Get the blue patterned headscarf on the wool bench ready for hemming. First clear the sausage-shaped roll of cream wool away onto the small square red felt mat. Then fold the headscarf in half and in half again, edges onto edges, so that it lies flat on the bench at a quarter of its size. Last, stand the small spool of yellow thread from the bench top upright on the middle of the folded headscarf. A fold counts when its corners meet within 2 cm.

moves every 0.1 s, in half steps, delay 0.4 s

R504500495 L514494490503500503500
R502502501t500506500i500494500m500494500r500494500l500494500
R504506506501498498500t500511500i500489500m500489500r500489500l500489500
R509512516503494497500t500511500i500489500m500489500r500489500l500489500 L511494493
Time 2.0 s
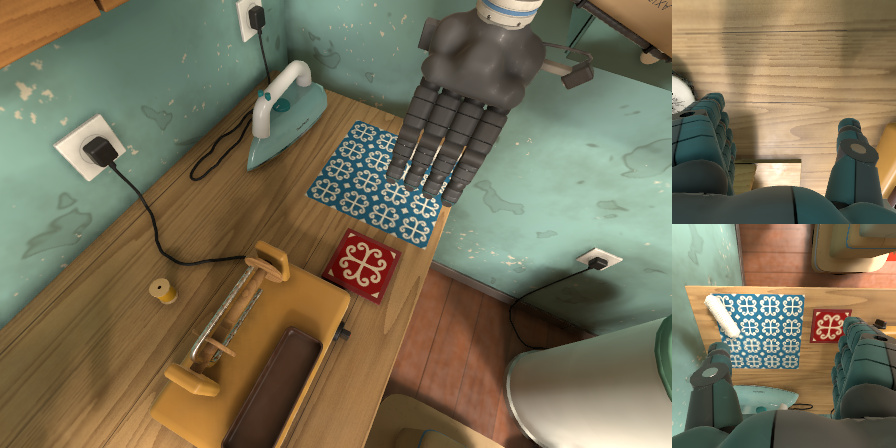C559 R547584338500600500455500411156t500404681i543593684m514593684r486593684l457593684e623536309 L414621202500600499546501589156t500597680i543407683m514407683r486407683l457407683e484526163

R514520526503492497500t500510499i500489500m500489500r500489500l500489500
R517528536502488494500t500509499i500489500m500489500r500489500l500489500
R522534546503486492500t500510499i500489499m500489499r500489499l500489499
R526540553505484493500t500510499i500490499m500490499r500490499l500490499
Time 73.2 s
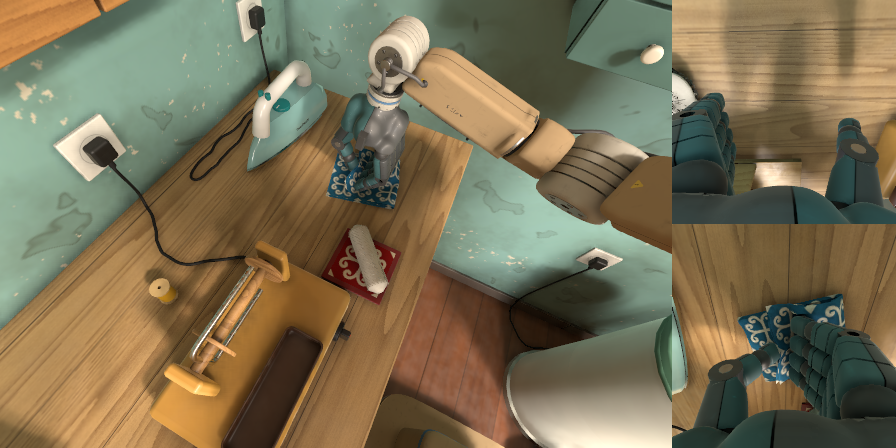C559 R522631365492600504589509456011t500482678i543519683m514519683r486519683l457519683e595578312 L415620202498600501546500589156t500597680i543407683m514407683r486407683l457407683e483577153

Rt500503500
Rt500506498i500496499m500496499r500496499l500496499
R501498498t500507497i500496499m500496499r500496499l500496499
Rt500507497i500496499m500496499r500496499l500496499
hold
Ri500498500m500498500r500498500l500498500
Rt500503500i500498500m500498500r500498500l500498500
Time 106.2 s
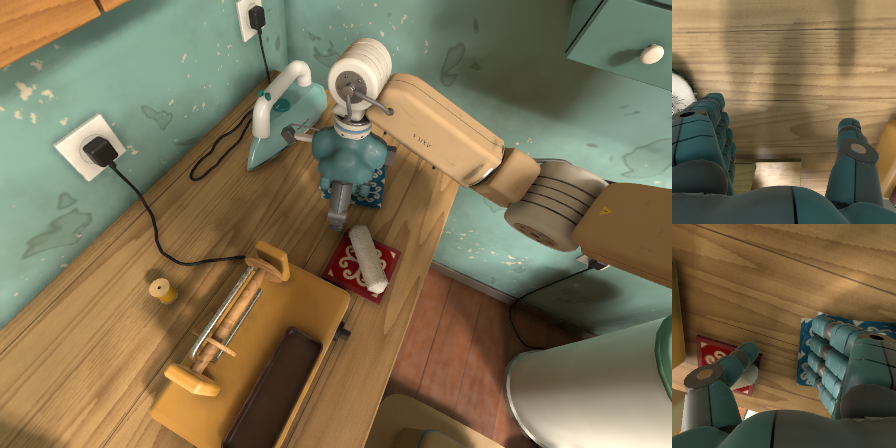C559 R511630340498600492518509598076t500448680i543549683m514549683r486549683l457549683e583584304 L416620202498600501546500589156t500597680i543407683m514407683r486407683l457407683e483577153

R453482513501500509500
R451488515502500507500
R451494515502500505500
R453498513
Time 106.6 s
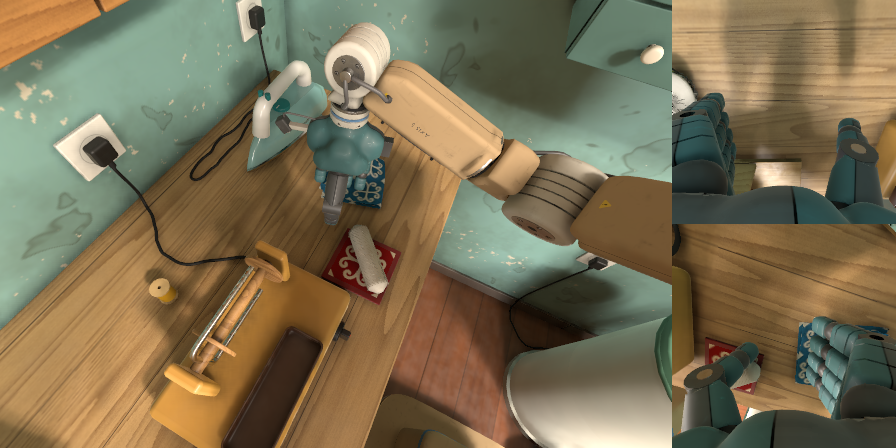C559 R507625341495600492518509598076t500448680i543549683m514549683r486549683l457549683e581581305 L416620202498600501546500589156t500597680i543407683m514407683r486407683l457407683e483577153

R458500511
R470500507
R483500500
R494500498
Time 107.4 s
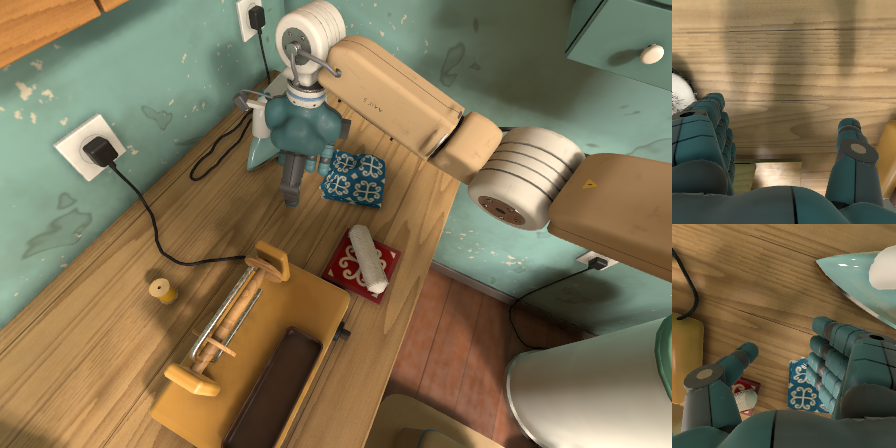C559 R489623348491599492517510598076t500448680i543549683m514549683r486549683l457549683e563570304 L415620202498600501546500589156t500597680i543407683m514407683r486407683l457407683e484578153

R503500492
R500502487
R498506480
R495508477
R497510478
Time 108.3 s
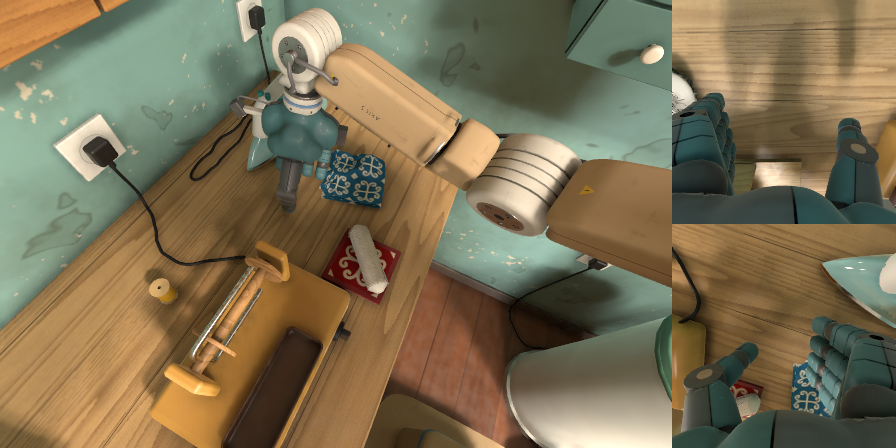C559 R487625345490599493517509598076t500448680i543549683m514549683r486549683l457549683e563572303 L416620202498600501546500589156t500597680i543407683m514407683r486407683l457407683e483577153

R504512495
R506510496
hold
R504502495
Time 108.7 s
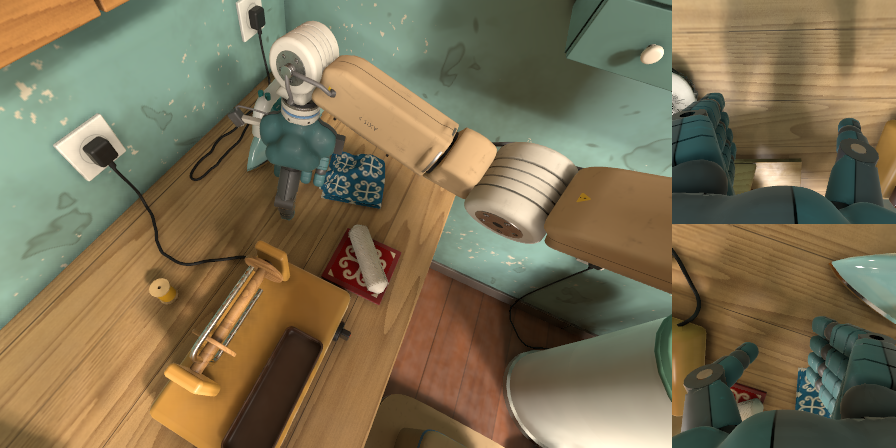C559 R487627344490599493517509598076t500448680i543549683m514549683r486549683l457549683e563574301 L416620202498600501546500589156t500597680i543407683m514407683r486407683l457407683e483577153

hold
hold
hold
hold
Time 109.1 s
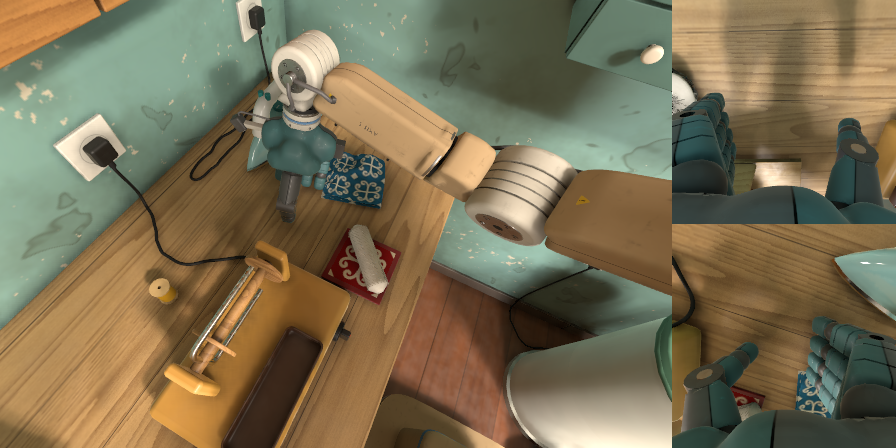C559 R487630344490599493517509598076t500448680i543549683m514549683r486549683l457549683e564575301 L416620202498600501546500589156t500597680i543407683m514407683r486407683l457407683e483577153

hold
R501500496
hold
R502500494
hold
Rl500501500
hold
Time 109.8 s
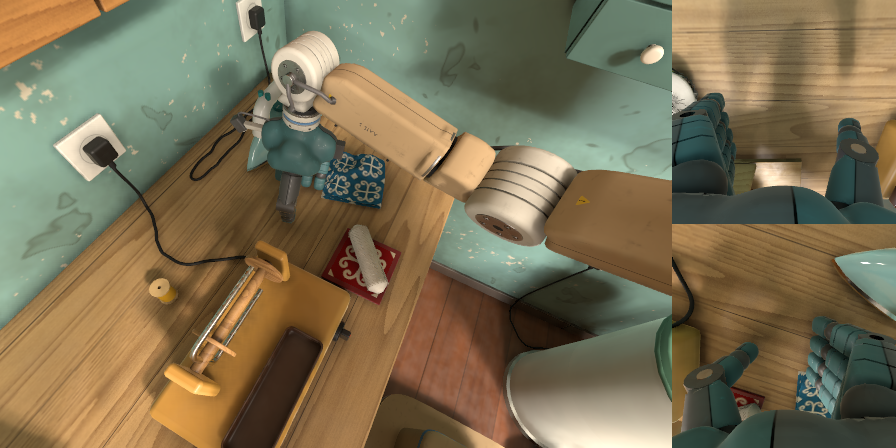C559 R487630344490599493517509598076t500448680i543549683m514549683r486549683l457549683e564574301 L416620202498600501546500589156t500597680i543407683m514407683r486407683l457407683e483577153

hold
R502500494
R500502494499502497500
R496502492499502496500l500501500
R496500488499500496500
R497500484
R500498483
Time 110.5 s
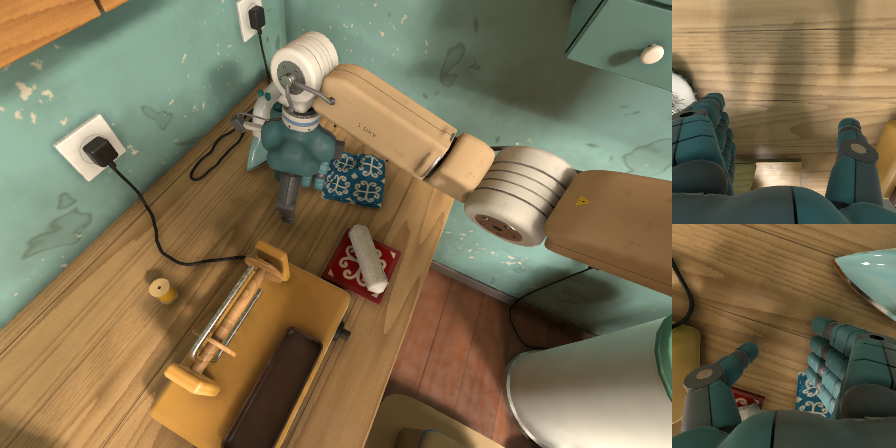C559 R487631344491599493517509598076t500448680i543549683m514549683r486549683l457549683e563574301 L416620202498600501546500589156t500597680i543407683m514407683r486407683l457407683e483577153

R502498482
R502500482
R502500482
R502502482
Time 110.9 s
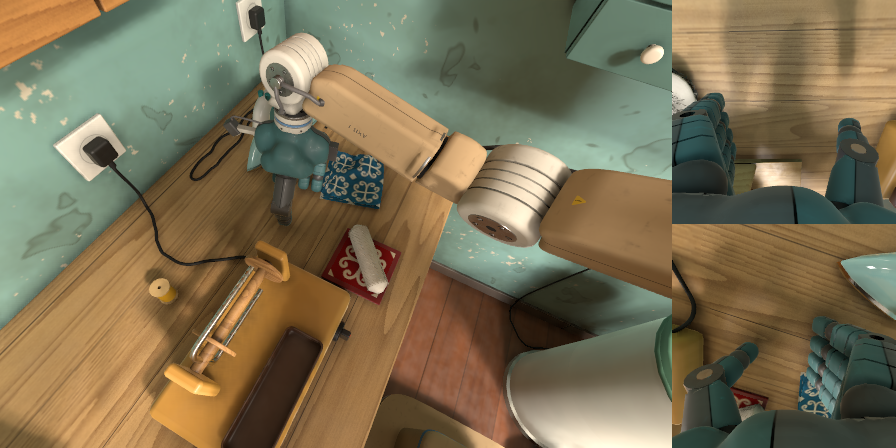C559 R486631342494600492518509598076t500448680i543550683m514550683r486550683l457550683e560573299 L415620202498600501546500589156t500597680i543407683m514407683r486407683l457407683e483577153

R503502486
hold
hold
R504496495
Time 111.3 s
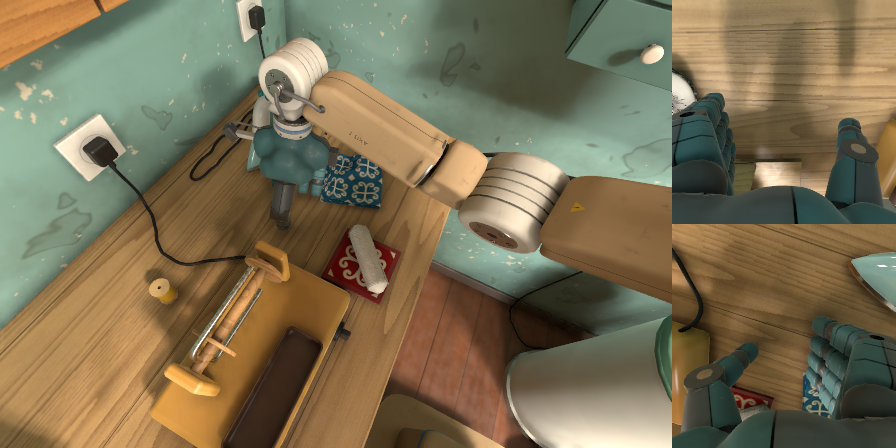C559 R485631339493600493518508598076t500448680i543550683m514550683r486550683l457550683e561575298 L416620202498600501546500589156t500597680i543407683m514407683r486407683l457407683e484577153

R504490495
R505482498
R506474500500504500500t500503500i500497500m500497500r500497500l500497500
R513470506500512500500t500508500i500492500m500492500r500492500l500492500
R521470512497522501500t500512500i500488500m500488500r500488500l500488500
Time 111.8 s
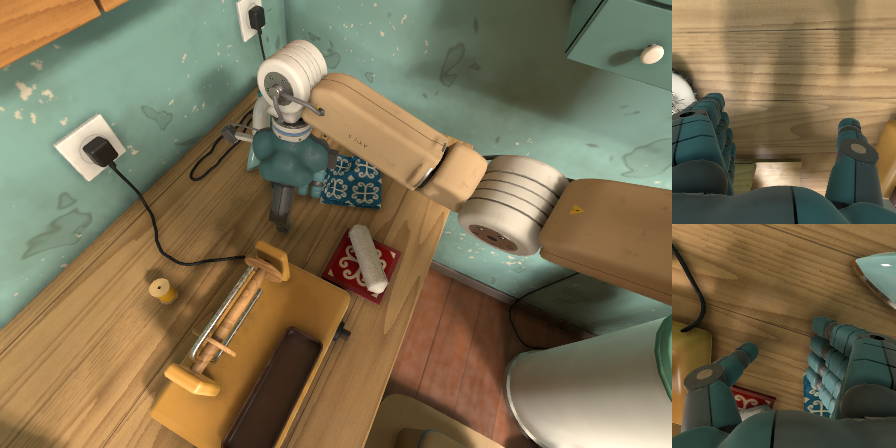C559 R485631338494600493518508598076t500448680i543550683m514550683r486550683l457550683e561576298 L416620202498600501546500589156t500597680i543407683m514407683r486407683l457407683e483577153

R533476520497536501500t500512500i500488500m500488500r500488500l500488500
R543478530497546501500t500502500i500499500m500499500r500499500l500499500
R546480533496552501500t500508498i500497499m500497499r500497499l500497499
R548482533495552502500t500504500i500496500m500496500r500496500l500496500
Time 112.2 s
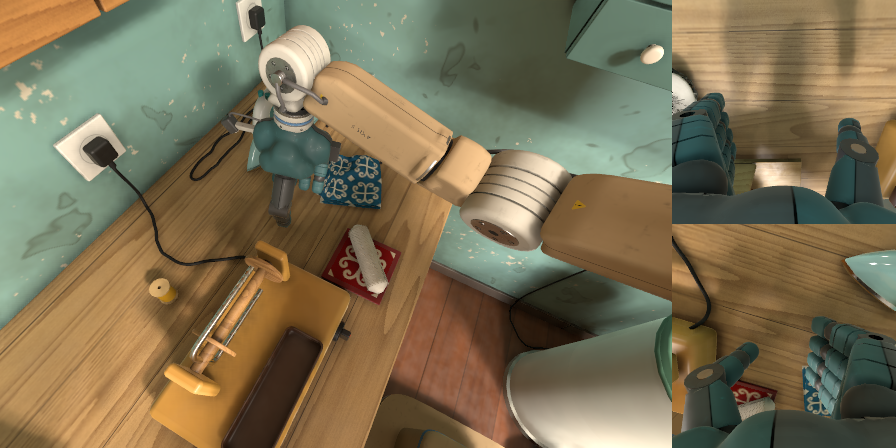C559 R486626339493600493522509597072t500449680i543547683m514547683r486547683l457547683e562575300 L416620202498600501546500589156t500597680i543407683m514407683r486407683l457407683e483577153

R548482533497552503500t500504500i500497500m500497500r500497500l500497500
R549484536497554501500t500510498i500495499m500495499r500495499l500495499
R549486536496554501500t500501500i500499500m500499500r500499500l500499500
R548492533496554501500t500506499i500497500m500497500r500497500l500497500
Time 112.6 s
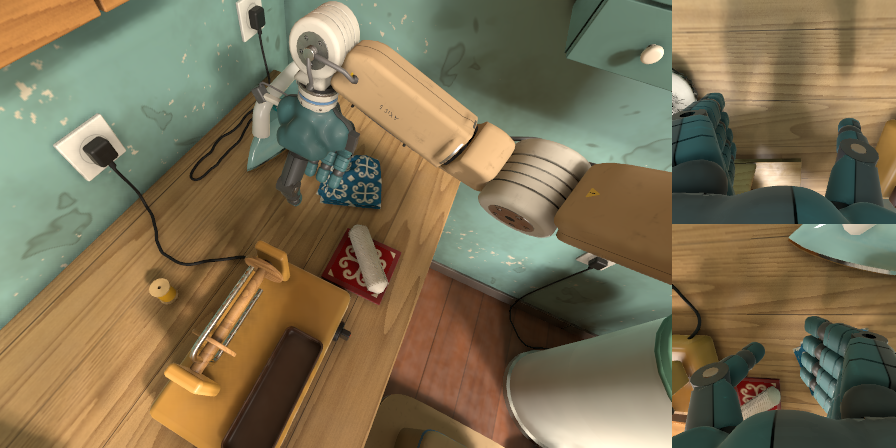C559 R494621346490599493552511585055t500458680i543539683m514539683r486539683l457539683e571575305 L416620202498600501546500589156t500597680i543407683m514407683r486407683l457407683e483577153

R548496533497554501500t500498501i500500501m500500501r500500501l500500501
R548500533497552501500
R547500535497552501500
R548500533496552501500
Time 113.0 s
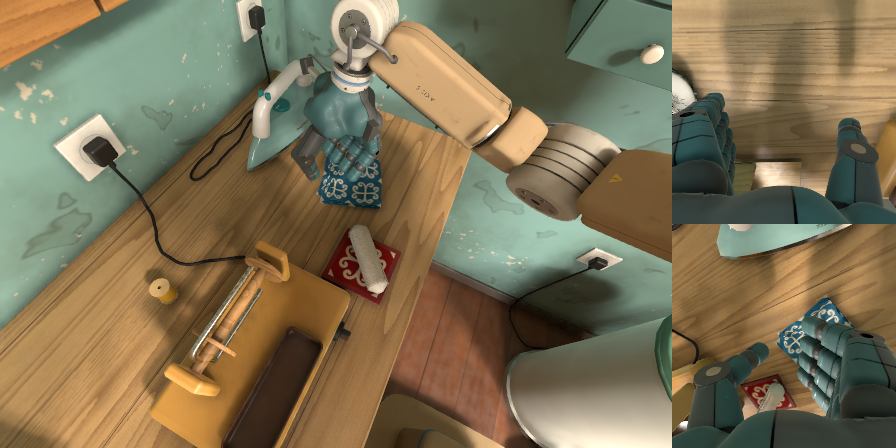C559 R505618354486599496581514557044t500464679i543534683m514534683r486534683l457534683e582573311 L416620202498600501546500589156t500597680i543407683m514407683r486407683l457407683e483577153

R545500530497550501500
R540500526497544501500
R529500521497532501500
R519498511499520502500
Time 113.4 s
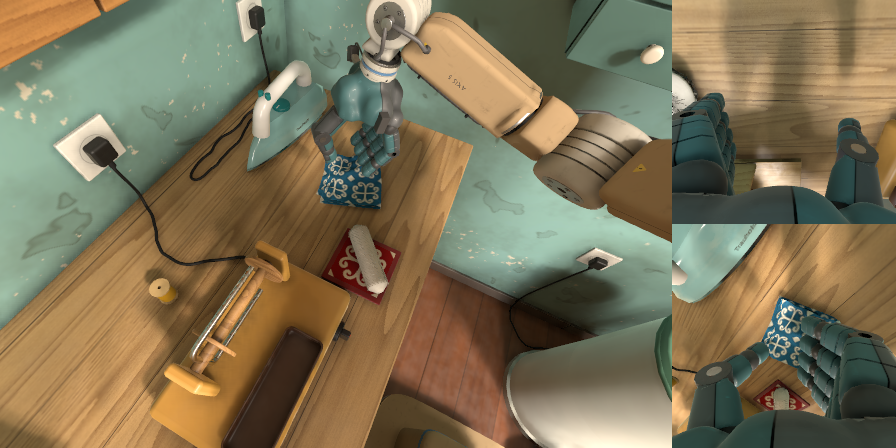C559 R515617363484599499597516519045t500464680i543534684m514534684r486534684l457534684e593572315 L416620202498600501546500589156t500597680i543407683m514407683r486407683l457407683e483577153

R509500503
hold
R501498496500500500500
hold
